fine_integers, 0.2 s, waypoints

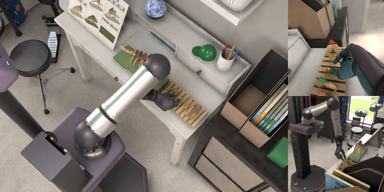R 523 -84 94, 71 -15 -69, -21 -98 0, 4, tips 15 33 125, 16 61 126, 6 44 74, -10 41 66, -21 39 60. Base. Camera -90 -402 1509, 33 29 -90, 64 -77 -1
52306,-8399,9430,27962,-3033,12016,422,1543,3285,12469,1599,6054,12571,646,4359,7388,-1006,4057,6601,-2130,3943,5964,0,0,0

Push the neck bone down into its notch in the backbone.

54395,-8681,7465,27964,-3034,12017,484,1546,3208,12474,1592,6045,12571,645,4361,7400,-1011,4057,6556,-2063,3861,5888,61,0,1
